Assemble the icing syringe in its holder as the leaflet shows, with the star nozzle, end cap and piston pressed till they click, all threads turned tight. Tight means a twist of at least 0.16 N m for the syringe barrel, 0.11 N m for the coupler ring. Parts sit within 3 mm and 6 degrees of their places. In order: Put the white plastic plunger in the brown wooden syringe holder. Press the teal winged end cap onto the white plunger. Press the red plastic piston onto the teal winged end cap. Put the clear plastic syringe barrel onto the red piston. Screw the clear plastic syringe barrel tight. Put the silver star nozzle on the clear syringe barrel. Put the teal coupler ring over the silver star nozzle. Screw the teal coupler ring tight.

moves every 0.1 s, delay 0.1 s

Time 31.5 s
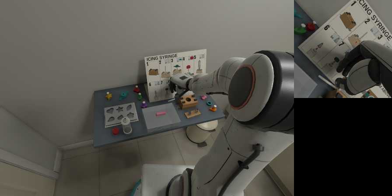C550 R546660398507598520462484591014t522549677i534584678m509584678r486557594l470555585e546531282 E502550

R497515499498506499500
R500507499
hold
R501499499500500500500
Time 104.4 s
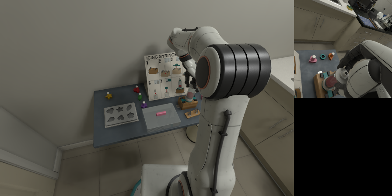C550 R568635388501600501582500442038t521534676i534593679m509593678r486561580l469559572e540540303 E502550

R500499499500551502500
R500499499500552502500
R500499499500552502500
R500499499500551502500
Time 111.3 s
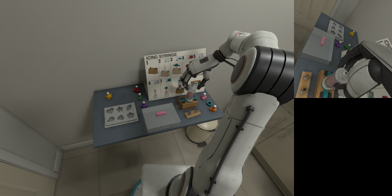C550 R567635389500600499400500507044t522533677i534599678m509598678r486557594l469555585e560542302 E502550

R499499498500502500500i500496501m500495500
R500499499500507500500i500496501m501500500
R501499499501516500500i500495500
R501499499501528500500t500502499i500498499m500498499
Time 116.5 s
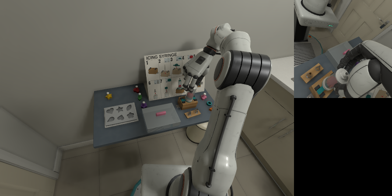C550 R567635388500600499422500438042t520532677i534594678m509595678r486562579l468559573e560552317 E502550

R500499499t500498500i500502500m500502500l501500500
R500499500500498500500t500496500i500505500m500505500r500499501l501500501
R500499499500490500500t500495500i500509500m500508500r500500504l500500504
R500499499500479500500t501498500i500507500r500497508l501498507
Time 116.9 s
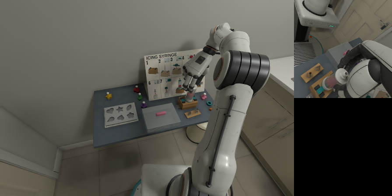C550 R567635388500600499424500435049t520529677i534598678m509599678r486561580l469559573e559552317 E502550

R500500499500469500500t501502500r500498504l501498504
R500500499500462499500r500497507l501498506
R500500498500455499500r500498507l501498504
R500500498499451499500l501498504
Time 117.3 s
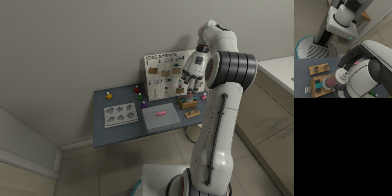C550 R568635388500600501473501404053t521529677i534604678m509604678r486557591l469556582e553554320 E502550

R500500498499449499500l501500502
R501499499499448498500r500500501l500500502
R501498499500449498500
R501498499500448499500
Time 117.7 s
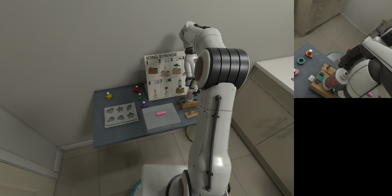C550 R568635388500600501540501408053t521529677i534604678m509604678r486557593l470555584e546549316 E502550

R501499498500448499500
R501499499500448499500
R500498500500449499500
R500498500501449499500
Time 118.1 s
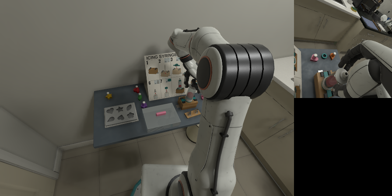C550 R569635388499600500593501464053t521529677i534604678m509604678r486557594l469555585e540538300 E502550

R500499499501448499500
R500499498501450500500
R500499499501452500500
R500498499502459500500
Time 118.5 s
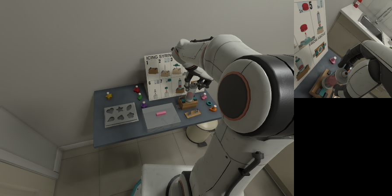C550 R569636389499600499592501539053t521529677i534604678m509604678r486557594l469555585e541530279 E502550

R499499499502464501500
R500499499502468501500
R501499499502475500500
R501499499501480500500
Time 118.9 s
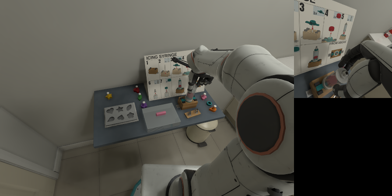C550 R568636389499600499559501580053t521530677i534604678m509604678r486557594l469555585e542529267 E502550

R500499499501483501500
R500499499501484501500
R501499499501484500500
R501499500501483500500
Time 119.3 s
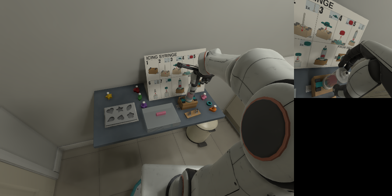C550 R568635389500600499533501594053t521530677i534604678m509604678r486557594l469555585e542529264 E502550

R500499500500483501500
R501499500500483501500
R500500499501484501500
R500500499501484501500
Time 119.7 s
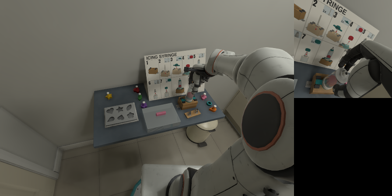C550 R568635389500600499511501599053t521530677i534604678m509604678r486557594l469555585e543529265 E502550

R501499500500483501500
R500499500500482501500
R500500499500478500500
R500499499500475500500
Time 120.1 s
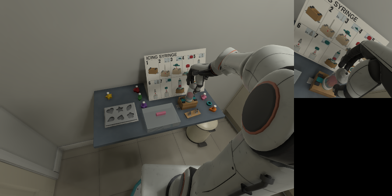C550 R568635389499600500483500599053t521530677i534604678m509604678r486557594l469555585e544529269 E502550

R500499500500474501500
R500500500500470501500
R500501499499463501500
R500501498499458501500
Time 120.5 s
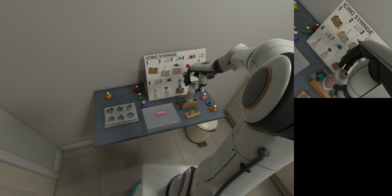C550 R568635389500600500442500582053t521530677i534604678m509604678r486557594l469555585e549531277 E502550

R500500499499453501500
R500500499499452500500
R500501498498460500500
R500501498497471500500
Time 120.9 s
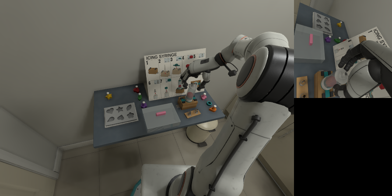C550 R567635389500600501402500520053t521530677i534604678m509604678r486557594l469555585e559539297 E502550

R501500498498484500500
R501500498498495500500
hold
R500500499
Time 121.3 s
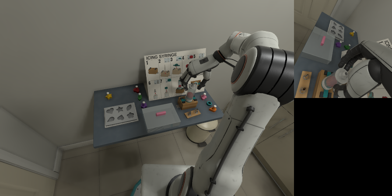C550 R567635389500600500400500506053t521530677i534604678m509604678r486557594l469555585e560541302 E502550

Rt500503500i500496500m500496500
Rt500506500i500493500m500494500
R500500498500501500500i500493500m500494500
Rt500500499i500493500m500494500
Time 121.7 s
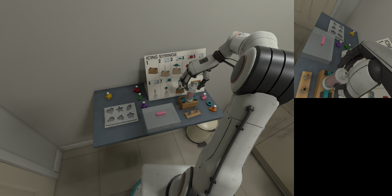C550 R567635389500600499400500506044t521533677i534598678m509599678r486557594l469555585e560542302 E502550

R499499499500501500500t500499500i500493500m500494500
R499499499500502500500i500498500m500494500
R500499499500503500500t501507499i499497499m500498499
R501499499500511500500t502516497i499494498m500496497r500501497l501501497
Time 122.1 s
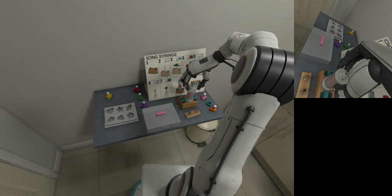C550 R567635389500600499400500509041t521531677i534594679m509594679r486557594l469555585e560541302 E502550

R501500499500522500500t502522495i498490497m500492496r500500496l501501496
R500499499501535500500t502518496i499491497m500493497r500500496
R500499499501544500500t502519496i498490497m499492497r500500496l501501496
R501499498502546500500t502521495i498489497m499491497r500500496
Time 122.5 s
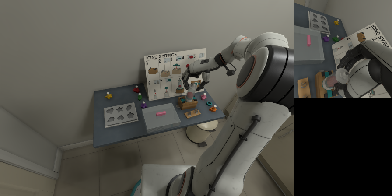C550 R567636389499600498412500548038t521534676i534593678m509594678r486557589l470556581e558537294 E502550

R501499499502544499500t503522495m499490497r500501496l501501497
R500499499502539499500r499501496l500501497
R500499499502533499500r499501496l500501497
R500499499501529499500
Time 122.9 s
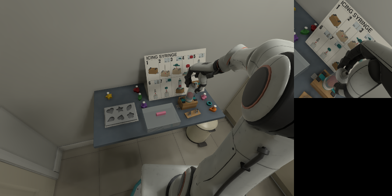C550 R568636389498600499462500592038t521534676i534594678m508594678r486558583l470558576e548530275 E502550

R500499498501526499500t502522495r500501497l500501497
R500499498501522499500
R501499499500519499500
R501499499500518499500i498488497m500490496r499502499
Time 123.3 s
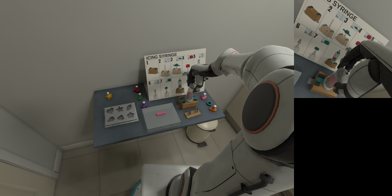C550 R568636389498600500493500600038t521535676i534594678m508594678r486559581l469559573e545529269 E502550

R500499499500517499500
R500499498500516499500
R500499499500516499500
R501499499500517499500
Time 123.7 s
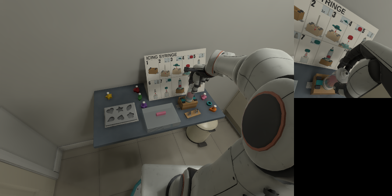C550 R568636389498600500519501598038t521535676i534594678m508594678r485560580l469559573e543529265 E502550

R501499499500517499500
R500499499500517500500
R501499499500516500500
R501499499500517499500
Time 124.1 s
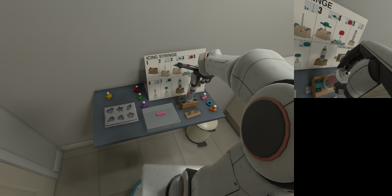C550 R568636389498600500546501589038t521535676i534594678m509594678r485560580l469559573e542529264 E502550

R500499499499519499500
R501499498499524500500
R501499498500529500500
R501499498500532499500t500521495r500501499
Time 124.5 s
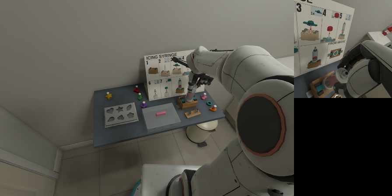C550 R568636389498600500570501571038t522535676i534594678m509594678r485560580l469559573e542529266 E502550

R501499499499539499500
R501499499499546500500
R501499498499549500500
R501499497499550500500
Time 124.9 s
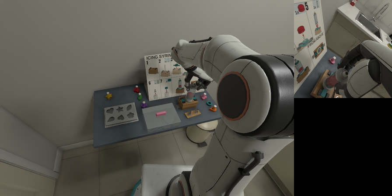C550 R568636389499600502599501517038t518535676i534593678m509595678r486561580l469559572e541531279 E502550

R500499497498550500500t505522495
R500499496498548501500
R500499497499539501500t512522495i498489497
R500499498499528501500t516521496
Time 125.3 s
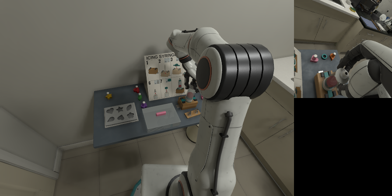C550 R568636388501600501586500448036t510536675i534593678m509593677r486561580l469559572e540538299 E502550

R501499500499515501500t518521496i498488497m500494498
hold
Rt521520495i496488496m500494498
hold
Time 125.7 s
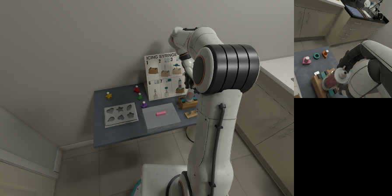C550 R568636388501600500575499434034t510537675i535593678m509592677r486561580l469559572e541542307 E502550

Rt516514498i497491498m500495499
Rt505504500i500497500m500499500
Rt500499500i501500500m500501500
Rt500499500i500501500m500501500
R501499500t501499500i500502500m500502500
Rt501498500i500502500m500502500
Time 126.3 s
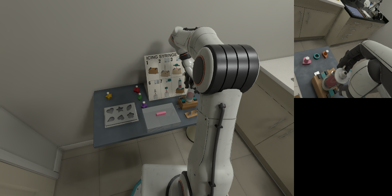C550 R568636388501600500575499433037t508535675i536594679m509593677r486561580l469559572e541542307 E502550

Rt504494501i500508500m500507500r500499502l500499502
Rt509491501i499509499m500510500
Rt509495501m500507500r500497508l501497507
Rt507499501i499502500r500498506l501499505
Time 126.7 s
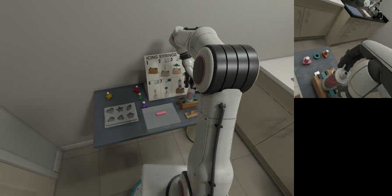C550 R568636388501600500574500433051t513529676i535602678m509601677r486560581l469558574e541542307 E502550

Ri499500500l501499503
Rr500500503l500500502
Rt501501500l500500502
R501498499r500500503l501500502
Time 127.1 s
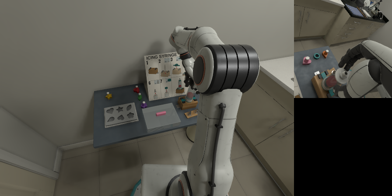C550 R568636388500600500574500433054t520528677i534604678m509604677r486558589l469556580e541542307 E502550

R501495499r500500503l501500502
R500485499r500500503l501500502
R500474499t501500500r500500503l500500502
R500468499501500500500l500500502
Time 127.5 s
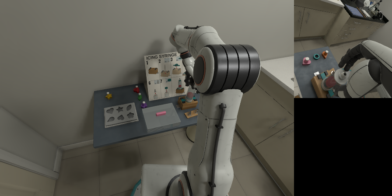C550 R568633388500600500574500433054t520528677i534604678m509604677r486558592l470556582e541542306 E502550

R501470494502498498500l500499502
R502480479505494495500l501499501
R503493464508491492500
R504512459508490490500
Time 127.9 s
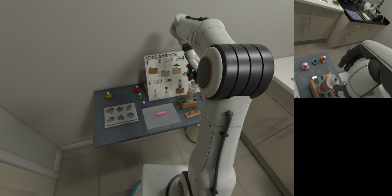C550 R569621384504600504577500437054t521528677i534604678m509604677r486558594l470555585e540537297 E502550

R505527461508490490500
R505537464507490489500
R506542464507490488500
R506545470507490488500
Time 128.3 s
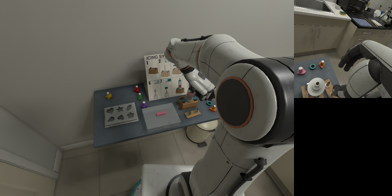C550 R572631369517597519586495449054t521528677i534604678m509604677r486557594l470555585e540530275 E502550

R506547476507490489500
R506541487505492490500
R505532497503495492500
R503518501502497496500
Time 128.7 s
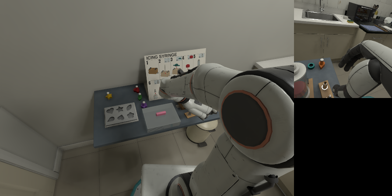C550 R576652360530589533591483462054t521528677i534604678m509604677r486557594l470555585e538530276 E502550

hold
hold
hold
hold
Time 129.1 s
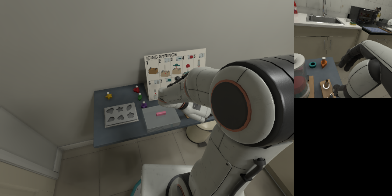C550 R576655360532588535591482464054t521528677i534604678m509604677r486557594l470555585e538530277 E502550

hold
R501500500
hold
R501499500
R501499500
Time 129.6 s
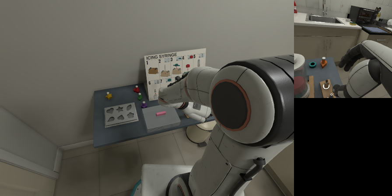C550 R576655360532588535591482464054t521528677i534604678m509604677r486557594l470555585e538530277 E502550

hold
hold
R501503507499500500500t500506500i500496501m500496501
R501507514498500501500t500511500i500490501m500490501
R502511518497500502500t500503500i500497500m500497500
